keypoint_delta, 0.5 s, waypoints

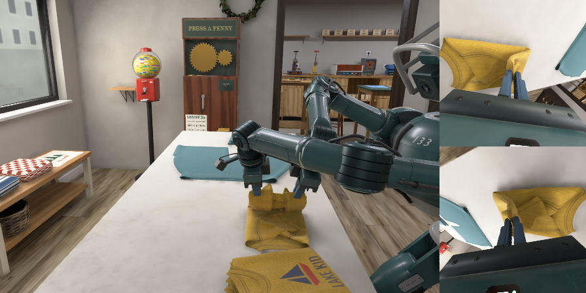R 225 381 868, -11 88 46, -9 46 -89, 6. L 110 380 882, 19 89 42, 9 -45 89, 7. Base. Camera 1296, 0 27 96, 100 0 0

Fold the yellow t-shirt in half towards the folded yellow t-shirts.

R495544442500488519500496513 L494545442502488515502492517 B500500500
